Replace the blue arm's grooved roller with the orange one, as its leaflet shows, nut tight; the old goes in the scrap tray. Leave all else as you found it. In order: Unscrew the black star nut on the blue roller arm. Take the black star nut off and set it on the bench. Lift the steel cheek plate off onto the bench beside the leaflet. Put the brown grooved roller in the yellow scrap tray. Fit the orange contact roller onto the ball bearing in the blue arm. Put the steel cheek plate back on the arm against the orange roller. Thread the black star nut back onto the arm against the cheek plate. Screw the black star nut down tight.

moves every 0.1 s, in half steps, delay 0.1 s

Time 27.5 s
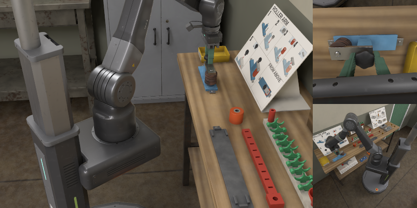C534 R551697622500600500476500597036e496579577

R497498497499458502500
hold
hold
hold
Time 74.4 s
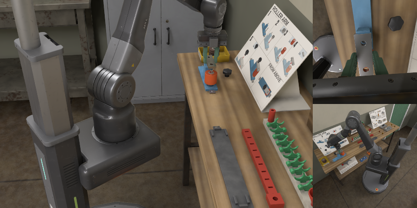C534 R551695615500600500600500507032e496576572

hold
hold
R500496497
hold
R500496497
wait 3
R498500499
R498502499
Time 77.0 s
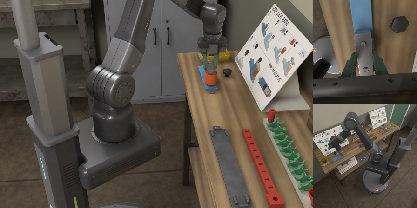C534 R552702615500600500600500507032e498579575

hold
hold
hold
R500498497500500500516
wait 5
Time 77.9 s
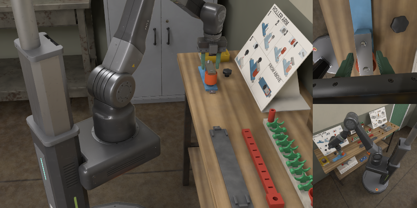C534 R552701615500600500600500507048e498579575

R498496499
R498480499501496498500
R500464500501490498500
R509458505500484500500
R524462515500476500506
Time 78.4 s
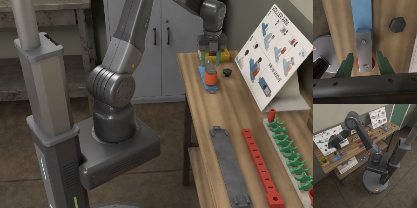C534 R552697615500600500599500511048e497577573

R546480532500464500500
R563498543500454500500
R570512547500450500500
R566522543500452500500
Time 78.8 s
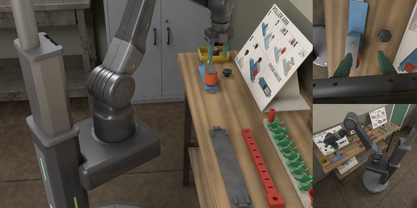C534 R561693621500600500593500537054e501580576

R546542529500460500500
R525556516501468498500
R510550506501480498500
R502536501501490498500
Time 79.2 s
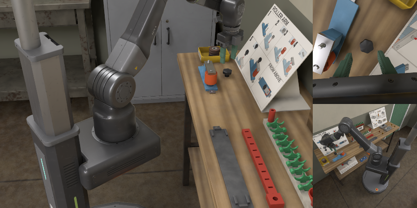C534 R572702629500600500577500564054e510590584

R498518499
hold
hold
R500512497
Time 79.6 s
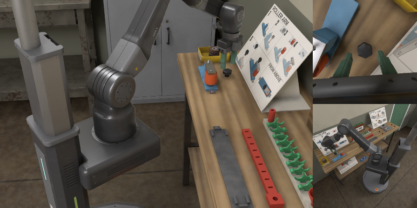C534 R573707629500600500574500567054e512593586

R498528499
R498536499
R498538499
R500534497
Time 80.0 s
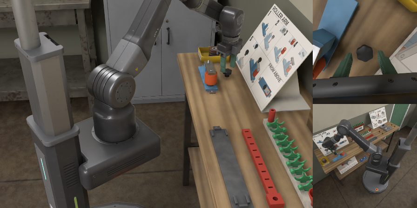C534 R573712629500600500574500567054e513595587

R500524497
R497512497
hold
R498498499
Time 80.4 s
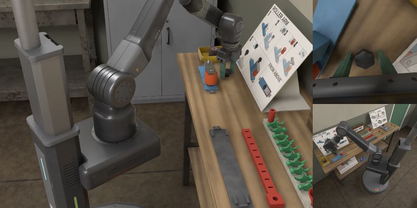C534 R573718629500600500574500567054e515598589

R500498500502500501460
R498498499502500501460
R500498497500500500460
R500498497500500500460
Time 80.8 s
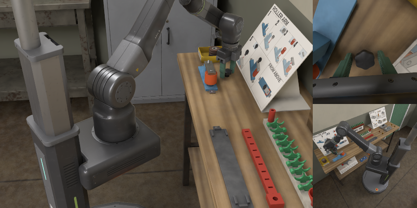C534 R572718629500600501574500567047e515598589

R498498499500500500490
R498498499500500500490
R498498499500500500490
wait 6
R500478497500486500500
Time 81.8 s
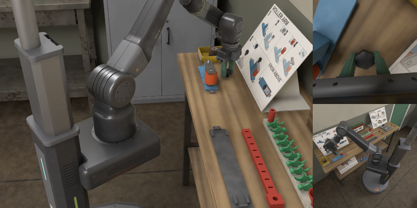C534 R572718629500600500574500567036e515598589

R500452497500470500500
R498426499500456500500
R498408499500444500500
R490404497500432500500
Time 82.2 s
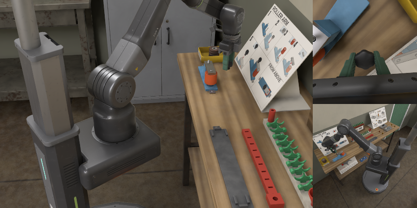C534 R572706629500600500554500584036e512593586

R478414492500426500500
R451442484500416500500
R426470476500408500500
R417488474500412500500
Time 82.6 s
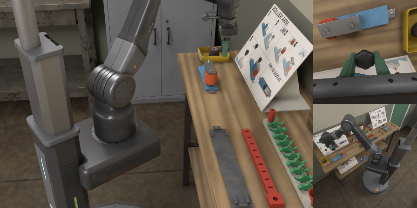C534 R565690626500600500496500600036e504584579

R426500476499424502500
R451514484499452502500
R475522492502476501500
R491516495
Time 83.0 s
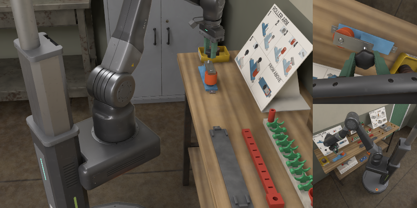C534 R551692622500600500450500587036e495577575

R498504496500498500500
hold
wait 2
R500500500
R500502500
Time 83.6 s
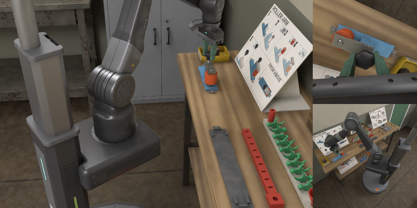C534 R551693622500600500448500585036e495578575

R498504499
R498508499
R498510499
R500510497
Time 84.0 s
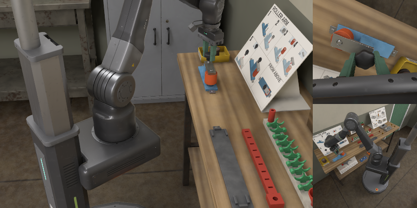C534 R551695622500600500448500585036e496578576

R500508497
R498508499
R498508499
R498498499
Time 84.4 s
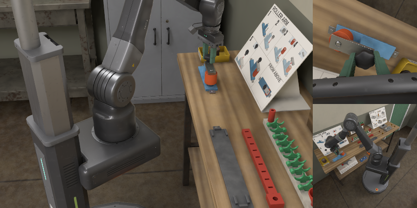C534 R551697622500600500448500585036e497579577

hold
hold
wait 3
R498498499500538500500
R498498499500576500500
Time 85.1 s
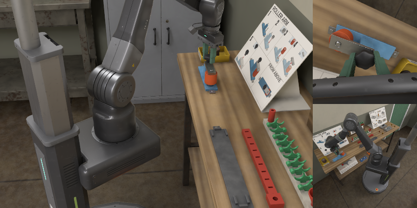C534 R551697622500600500452500588036e497579577

R498498499500594500500
R498498499500600500500
R498498499498604499500
R498498499498604499500
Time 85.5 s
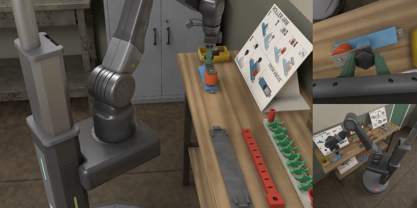C534 R551697622500600500523500597036e497579576

R498498499500604500500
R498498499500606500500
R498498499498606499500
R498498499500604500500
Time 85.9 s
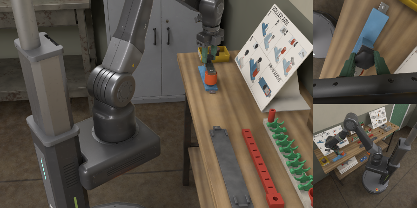C534 R551697622500600500586500551036e496579576

R498498499500604500500
R498498499500606500500
R498498499500606500500
R498498499500604500500
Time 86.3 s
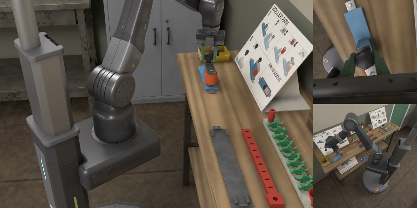C534 R551697622500600500596500473036e496579576

R498498499500604500500
R498498499500604500500
R498498499500604500500
R498498499500606500500
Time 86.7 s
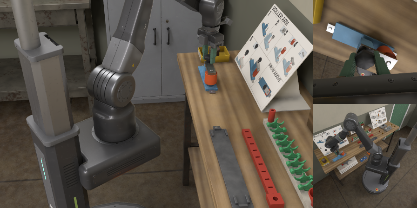C534 R551697622500600500548500412036e496579577

R498498499500606500500
R498498499500604500500
R498498499500604500500
R498498499500604500500
